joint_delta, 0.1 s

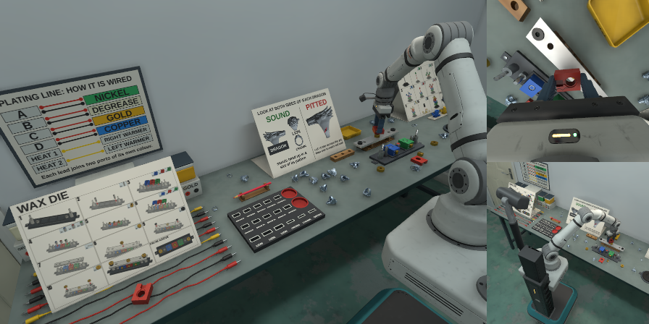R joints 37 42 85 0 53 -84, 549 -370 91, 0 0 -100, 73 -69 0, 48. Torso joints 466. Base. Camera -67 761 670, 72 -44 -53, -57 -82 -9

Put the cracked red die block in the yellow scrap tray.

R472558391500547712494 B500500500
